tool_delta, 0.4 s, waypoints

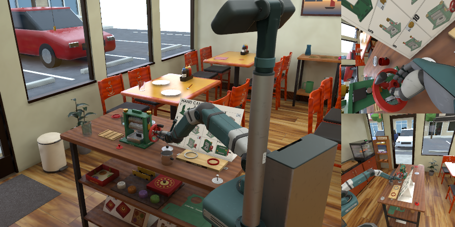R -97 781 1685, -79 -2 61, 38 76 52, 21, tips 15 29 124, 23 65 125, 7 65 125. Base. Camera 878, -1 36 93, 100 2 0

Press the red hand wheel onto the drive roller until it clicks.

R512511506500501499485t503522493i499485495m500492497 B500500500
